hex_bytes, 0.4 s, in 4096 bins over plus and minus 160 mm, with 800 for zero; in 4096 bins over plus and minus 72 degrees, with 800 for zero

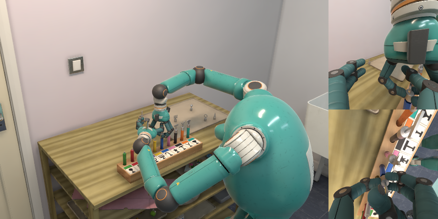R 9 861 1428, 6 100 -7, 89 -8 -45, 6, tips 0 -12 128, 12 11 130, -12 12 130. L -41 800 1452, 16 5 99, 98 7 -16, 80, tips 0 49 145, 12 -48 147, -12 -48 147. Base. Camera 977, 1 45 89, 100 -3 0

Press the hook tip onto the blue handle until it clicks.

7FF7FF81A800800800FFF80080080080080080080080080076B7CF83B8008008005D2800800800800800800800800800800800800
